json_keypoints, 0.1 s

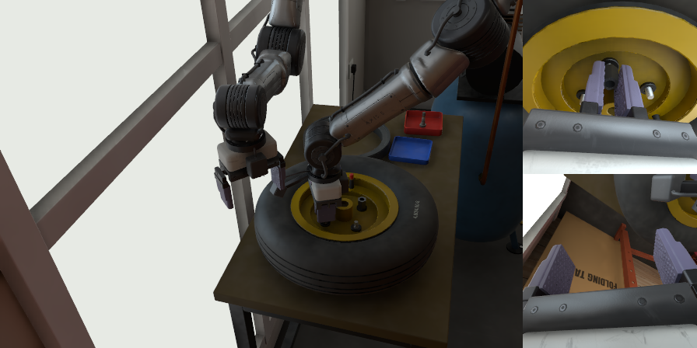R 522 -220 265, 0 0 -100, -70 71 0, 94. L 390 -119 115, 0 0 -100, -91 -42 0, 16. Camera 1198 94 837, -74 -32 -59, -33 94 -10
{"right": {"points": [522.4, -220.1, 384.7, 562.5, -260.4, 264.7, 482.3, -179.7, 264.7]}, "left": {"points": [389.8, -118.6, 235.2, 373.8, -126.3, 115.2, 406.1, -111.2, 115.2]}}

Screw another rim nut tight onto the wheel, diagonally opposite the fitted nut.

{"right": {"points": [522.6, -219.8, 384.6, 562.6, -260.2, 264.6, 482.3, -179.6, 264.7]}, "left": {"points": [389.8, -118.6, 236.2, 367.0, -129.5, 116.2, 412.9, -108.1, 116.2]}}
